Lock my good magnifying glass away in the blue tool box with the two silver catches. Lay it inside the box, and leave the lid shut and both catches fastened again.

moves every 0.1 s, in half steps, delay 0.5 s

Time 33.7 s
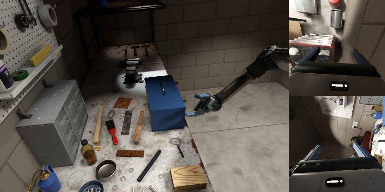C533 R551640432422462449459591495110e655595463 L539565122500600500507500400110e618507166

R544546543493516480500
R532530530495510486500
R520518517498506491500
R510506508
hold
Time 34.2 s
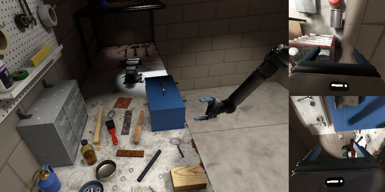C533 R563660449406483470485598489110e664593461 L539565122500600500507500400110e618507166

hold
hold
hold
hold
R504496499
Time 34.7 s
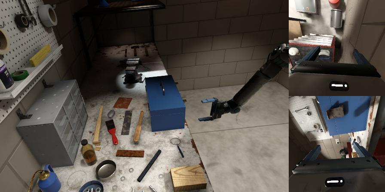C533 R568664453404489475492599487110e665592461 L539566122500600500507500400110e618507166

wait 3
R487492528503506500460
R473488557507512499460
R456482588511518498460
R447478602514522498500
R444478596513524496500
R451480580510522496460
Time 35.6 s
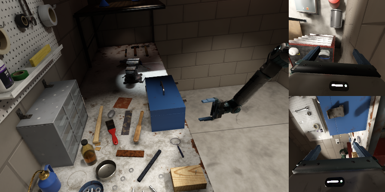C533 R568664453404489475491599487110e665592461 L539566122500600500507500400110e618507166

R468486548506516497460
R485492525504510499460
R498494507500504500460
R501496501500502500460
hold
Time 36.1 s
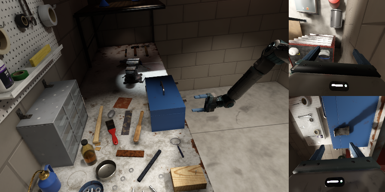C533 R558661470401492487492600497070e656587465 L539566122500600500507500400110e618507166

hold
hold
hold
hold
hold
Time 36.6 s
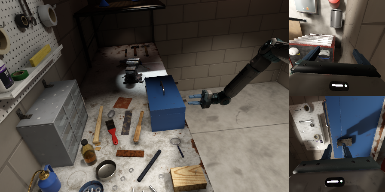C533 R555659475401493493493600499030e654586465 L539565122500600500507500400110e618507166

R492498497
R480498496
R469496496
R470496497501498501500
R479498497
R492498500500500500473
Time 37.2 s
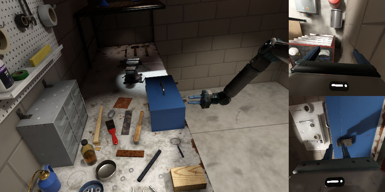C533 R555659475401493493493600499027e654586465 L539565122500600500507500400110e618507166

R499498499500500500500
hold
hold
hold
hold
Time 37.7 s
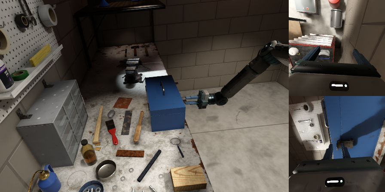C533 R549659474401493492493600499027e654590464 L539566122500600500507500400110e618507166

R503498500
R506506500
R511516501
R515526502
R520534501
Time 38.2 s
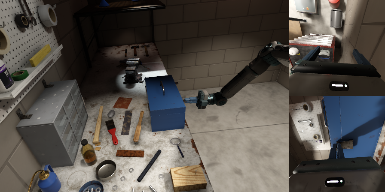C533 R549660474401493492493600499003e654589464 L539565122500600500507500400110e618507166

R523534501500500506500
R514524504498500513500
R508512503497500521500 L493494507
R508502503497500524500
R508498503497502524500
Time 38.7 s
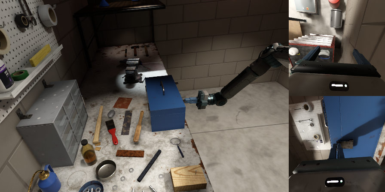C533 R550660474401491492491600499003e657595462 L539566122500600500507500400110e618507166

R510496502498502518516 L500498503
hold
hold
hold
R506498500500500500500
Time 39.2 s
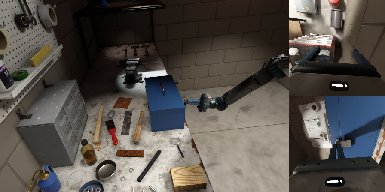C533 R553662474404475492475597498003e661609455 L539566122500600500507500400110e618507166

hold
R500500500
hold
hold
hold
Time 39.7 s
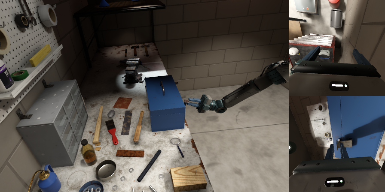C533 R554661474405469493469595498020e662611454 L539565122500600500507500400110e618507166

hold
hold
R514498501500500497514
R528500501
R538502503500500494500
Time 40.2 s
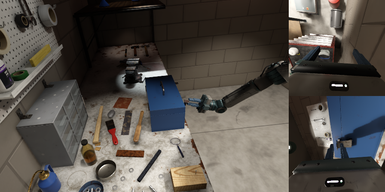C533 R554662474405469492469595498020e662612454 L538566122500600500507500400110e618507166

R539502511500502494505
R528498540499514496500
R514494576496528496494
R495494617493538493500
R484494646491544487500
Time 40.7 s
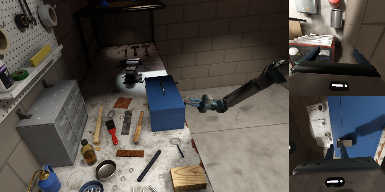C533 R557662475405470492470595498034e663609455 L539566122500600500507500400110e618507166

R479492665491544484500
R478492670494542481500
R482488665497536481500
R484486652500532482500
R479486624497526484500
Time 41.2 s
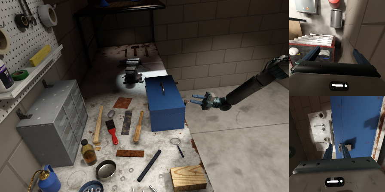C533 R560662488404475508475597500028e662604457 L539565122500600500507500400110e618507166

R471490591495520486500
R463494552493512490500
R462496524
R464498505
R469498498
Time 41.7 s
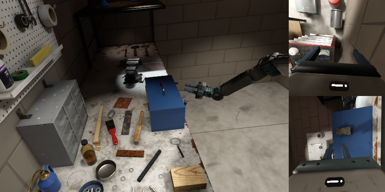C533 R556660518406486531486599502028e655602460 L539565122500600500507500400110e618507166

R479498497
R490498498500500500472
L503498500
hold
hold
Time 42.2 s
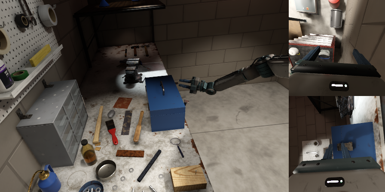C533 R549660530408494540493600500028e649605460 L539565122500600500507500400110e618507166

hold
hold
R503496500
R506506500
R511516501
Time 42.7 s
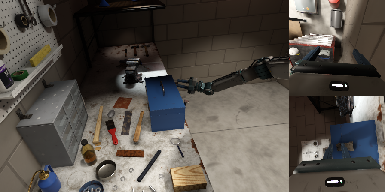C533 R546660530409494540493600500011e647606459 L539565122500600500507500400110e618507166

R515526502
R520534501500500503500
R517530501500502508500
R515524502498502513500
R515516502496500520500
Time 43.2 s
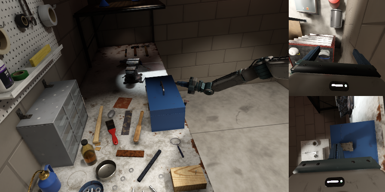C533 R546660530408494540494600500003e647607459 L539565122500600500507500400110e618507166

R515510502497500524500
R515504502497500524500
R514502501498500518517
hold
R511500501500502503500 L508496500
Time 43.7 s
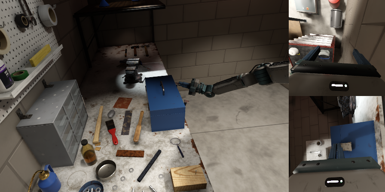C533 R549661530410485540483599499003e645616455 L539566122500600500507500400110e618507166

hold
hold
hold
R500498500
hold
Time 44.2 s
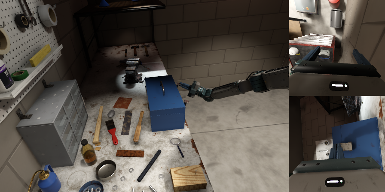C533 R550662530412472540469595497003e642621451 L538566122500600500507500400110e618507166

hold
hold
hold
hold
R501496499
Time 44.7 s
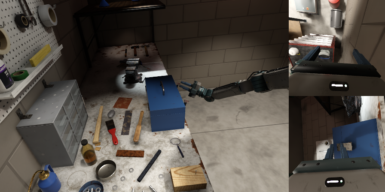C533 R551662530413473541469595498020e642621451 L539565122500600500507500400110e618507166

L500500500
R500496500e507500507 L500508500e496508501
Re514500512 L503516500e499520501
Re520498519 L503528500e499532501
Re524496524 L504534499e499538501
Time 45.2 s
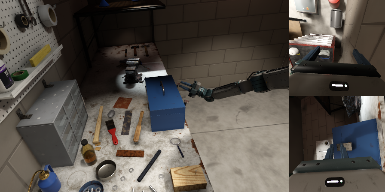C533 R551662530413473541469595498020e642621451 L539565122500600500507500400110e618507166

Re524494527 L504540499e497544500
Re520492528 L503542500e499546501
Re516492526 L503542500e499544501
R501498499e512492522 L501536499e499538501
R501498499e506494516 L501528499e497530500
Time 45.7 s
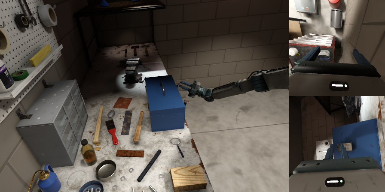C533 R551662530413473541469595498020e645621454 L539569122500600500507500400110e618511166

Re504498510 L503516500e497518500
hold
hold
hold
R516498499501500499514
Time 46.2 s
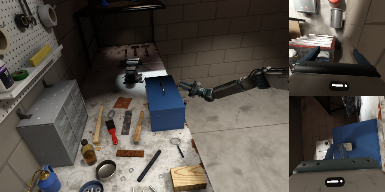C533 R551662530413473541469595498020e649619459 L539578122500600500507500400110e618519166

R530500500500500497500
R538502501500500494500
R540502502503500494517
R531498502517500492500
R524496503535500488503
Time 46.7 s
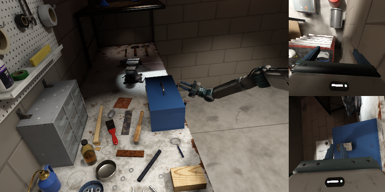C533 R551662530413473541469595498020e649619460 L539579123500600500507500400110e618520166

R511494506553502482500
R502492511565504476503
R493486517572504475500
R489480518575504476503
R485474513576504477500
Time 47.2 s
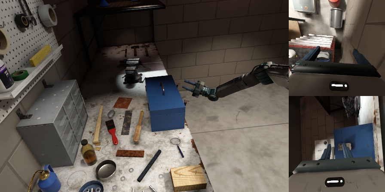C533 R558662531411474538474596506040e652615461 L539579122500600500507500400110e618520166

R481472509578502479500
R475472499577496481500
R471476491576492480500 L503500497
R467486481573486477500
R466496477571484471500
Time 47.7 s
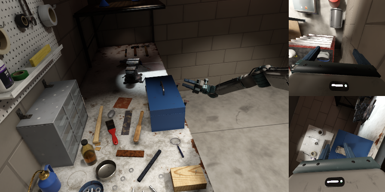C533 R556660534408473527491584553046e648619460 L539579123500600500507500400110e618520166

R469506477563482468500
R474512480554482467500
R482514486543484470500
R489514491535488474500
R495508494522492483500
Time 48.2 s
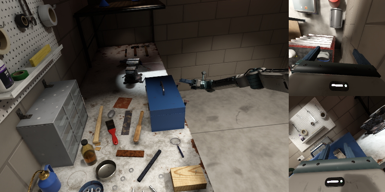C533 R550656532403479507497545589046e640621460 L539579122500600500507500400110e618520166

hold
R501500499
hold
hold
hold
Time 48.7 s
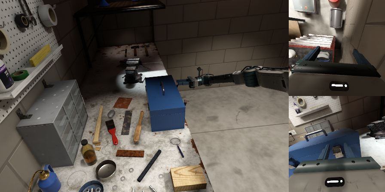C533 R546659529400499493493516598046e636618461 L539579122500600500507500400110e618520166

R492496497
R482496495
R473496494
R473498494
R482498498
R493498498500500500460
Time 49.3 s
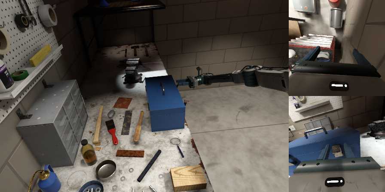C533 R545660529400500492493515599046e635618461 L539579122500600500507500400110e618520166

R500496500500500500460
R501496499501500501460
hold
hold
R501496499500500500464
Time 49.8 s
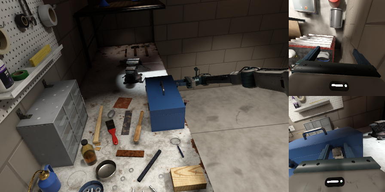C533 R540660528400500492493515599046e632620460 L539579122500600500507500400110e618520166

hold
hold
hold
hold
R503488500500502500500
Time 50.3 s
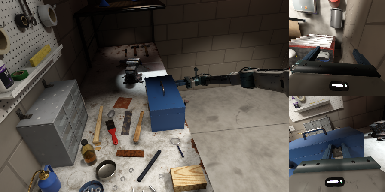C533 R540660528400500492492515599030e631620460 L539579122500600500507500400110e618520166

R500478500
R499462499500504503500
R496448498500506506500
R492434497501506513500
R487424498499508520500
R482420498499510528500
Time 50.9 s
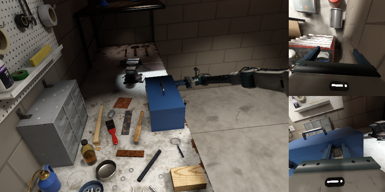C533 R540659528400500493493515599030e633618461 L539579123500600500507500400110e618520166

R478418496498510534500
R469416496501512537500
R459412494501512537500
R446408494503512533500
R435406494504510529500
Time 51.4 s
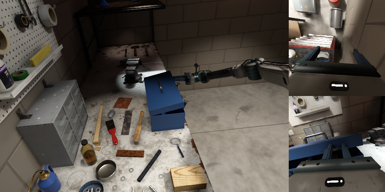C533 R538647529400491498497514599031e638608465 L539579122500600500507500400110e618520166

R424410493505510520500
R417418491507508510500
R411430491506508497500
R408440491505506488500
R414452491504504478500
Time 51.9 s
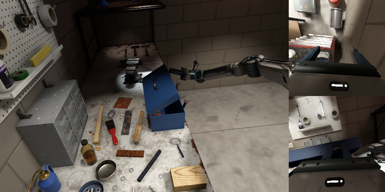C533 R530630528405468505501511599031e636606465 L539579122500600500507500400110e618520166

R420464492503502470500
R432474494503500468500
R444482494503500468500
R455488495501500472500
R463492495501500475500
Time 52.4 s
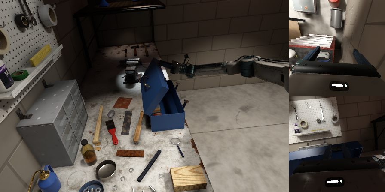C533 R511615527405470508506507600031e628605465 L539579122500600500507500400110e618520166

R469494496501500477500
R473496494501500477500
R475496496501500480500
R476496497502500482500
R476498497501500483500
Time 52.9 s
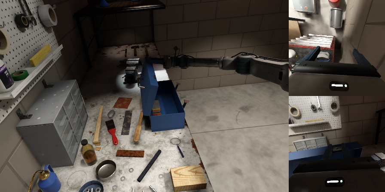C533 R499611526401492507507504600030e624602466 L539579122500600500507500400110e618520166

R476498497501502483500
R475498496502502485500
R475498496502502485500
R472500496502502485500
R470500497501502483500
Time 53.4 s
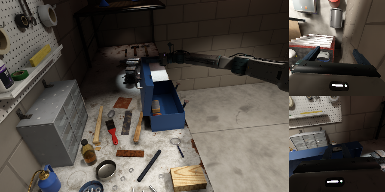C533 R493611525400506506507502600030e618603464 L539579122500600500507500400110e618520166

R468502497502502482500
R465504497501502480500
R463506498501502483500
R462506497502502485500
R460508498502502487500
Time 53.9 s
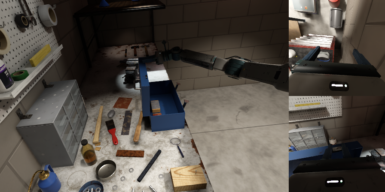C533 R487611525402518507507500600030e609606462 L539579122500600500507500400110e618520166

R460510498502502487500
R466510498
R473510497500500494500
R485506498500500497500
R494504500500500500515
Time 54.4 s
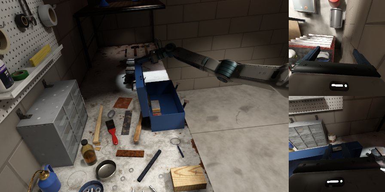C533 R480611524405529507507498600030e598606458 L539579122500600500507500400110e618520166

hold
hold
hold
hold
hold
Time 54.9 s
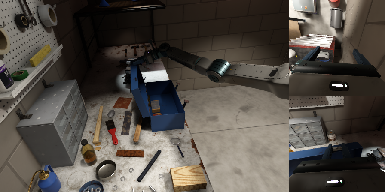C533 R473613523406534507507496600030e585602452 L538579122500600500507500400110e619520166

hold
R503496497
hold
hold
hold
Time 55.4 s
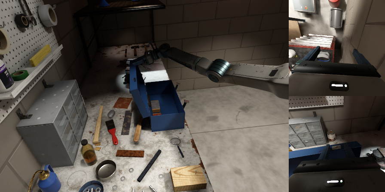C533 R473613524406533508507497600045e585602452 L539579122500600500507500400110e619520166

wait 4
R506482497
R507470496
R509462498
R509464492497498497500
R519470470488492489500
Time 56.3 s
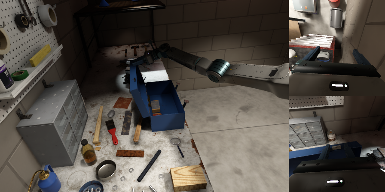C533 R473613524406533508507497600045e585602452 L539579122500600500507500400110e619520166

R533478441477484480500
R546500410468480467500
R557522392460480455500
R560548378459484445500
R562566377459492440500
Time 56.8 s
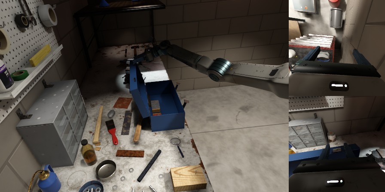C533 R474608522407535506506498600045e587601454 L539579122500600500507500400110e619520166

R557582376465500437500
R557592378469506436500
R556596380475512436500
R558598383481516437500
R560596381486522440500
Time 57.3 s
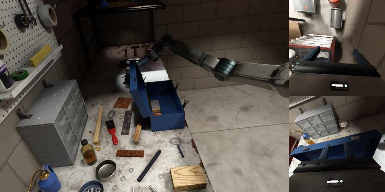C533 R484613501422560483498524597045e596604457 L539579122500600500507500400110e619520166

R563594381492526443500
R564590380497530446500
R566586382501534450500
R566582382505538455500
R568578382508542458500
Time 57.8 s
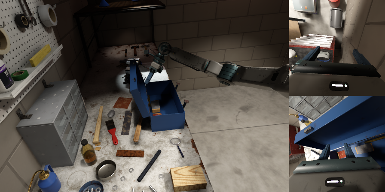C533 R494631479450583476518537591045e601610457 L539579122500600500507500400110e618520166

R570574380510546464500
R571572382511550471500
R570572383511554477500
R570572386509558481500
R569576389508562485500
